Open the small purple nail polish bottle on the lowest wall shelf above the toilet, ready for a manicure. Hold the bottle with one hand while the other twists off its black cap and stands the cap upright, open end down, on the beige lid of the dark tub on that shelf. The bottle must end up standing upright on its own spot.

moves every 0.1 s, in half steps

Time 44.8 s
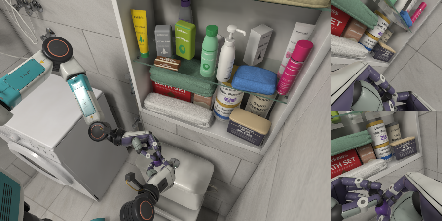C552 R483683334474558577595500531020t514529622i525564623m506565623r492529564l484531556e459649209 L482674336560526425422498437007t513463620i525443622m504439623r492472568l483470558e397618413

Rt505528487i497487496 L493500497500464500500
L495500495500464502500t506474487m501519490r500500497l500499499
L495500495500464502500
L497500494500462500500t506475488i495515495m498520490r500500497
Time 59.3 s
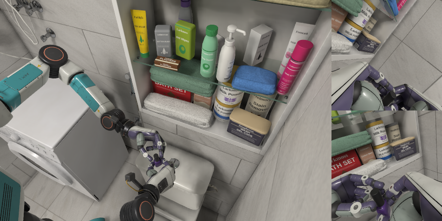C552 R483683334474558578595500531020t515529621i524564623m507566622r492528565l483531556e459649209 L481674337531522408405499468022t515471622i524434623m507434623r491469578l481468570e387629418

Lt500496500i500506499m500504500
Lt500496500i500505499m500504500
Lt500496500i500504499m500504500
Lt499500500i500498501m499500500
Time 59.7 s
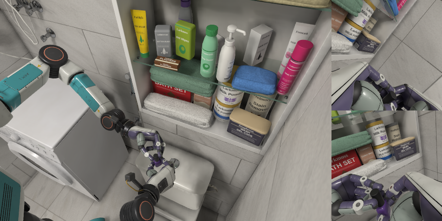C552 R483683334474558578595500531020t515529621i524563623m507566622r492528565l483531556e459649209 L481674337531522408405499468014t515467622i524439622m507438623r491469578l481468570e387629418

Lt501488495i499503499m499505497r500501498l501500499
Lt503477489i498510497m499511495r500501496l502501496
Lt504470484i497516495m499516492
Lt504472486r500501496l502501496
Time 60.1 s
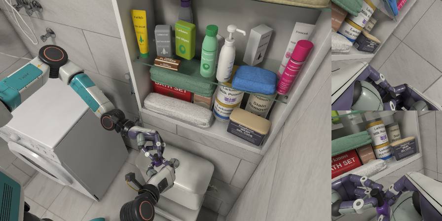C552 R483683334474558578595500531020t515530621i524564623m507566623r492528565l483531556e459648209 L481674337531522408405499468010t515464621i523439622m506438622r492469576l483469567e387629418

Lm499517492r500501496l502500496
Li498515495r500501496l501501496
L500500500r500501496l501501496
L500498500500494500500r500501496l501501496
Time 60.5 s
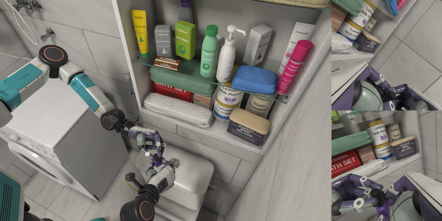C552 R483683334474558578595500531020t515530621i524564623m507566623r492528565l483531556e459648209 L481674337532522408405499467010t515464621i523440622m505438622r492471571l484470562e387629418

L498498498498480500500
L497498496498468500500r500501496
L495500497498464500500
Rt505527488i497484495m498484494r499501498 L496500499498462500500r500501496l500499499
